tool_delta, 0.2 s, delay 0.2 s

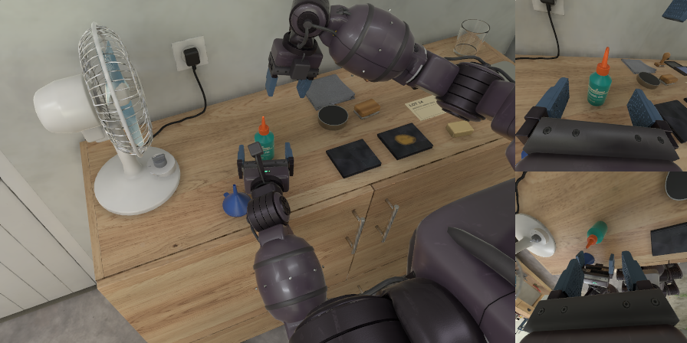R 37 539 676, -24 97 -2, 96 24 17, 62. L -15 660 594, -3 9 100, 100 0 3, 94. Camera 745, -4 77 63, 100 5 0

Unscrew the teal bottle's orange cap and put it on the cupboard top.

R494465547477501525500 L499500500500500500500
